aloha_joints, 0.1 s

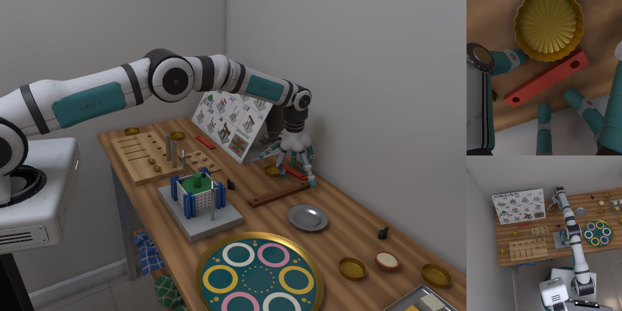R joints -17 72 40 1 61 -10, 797 225 843, 11 5 -99, 89 43 12, 59, tips 0 -46 147, 112 -37 130, 20 27 147, -20 27 147, -112 -36 130. Torso joints 665. Base. Camera 340 -638 1416, 24 84 -49, 96 -26 3
[-0.289, 1.249, 0.697, 0.021, 1.070, -0.172, 0.38, 0.000, -0.046, 0.147, 0.112, -0.037, 0.130, 0.020, 0.027, 0.147, -0.020, 0.027, 0.147, -0.112, -0.036, 0.130, 0.665, 0.000, 0.000, 0.000]

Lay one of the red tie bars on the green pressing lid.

[-0.289, 1.257, 0.692, 0.020, 1.068, -0.173, 0.32, 0.000, -0.040, 0.146, 0.112, -0.036, 0.130, 0.017, 0.023, 0.147, -0.017, 0.023, 0.147, -0.113, -0.037, 0.129, 0.665, 0.000, 0.000, 0.000]
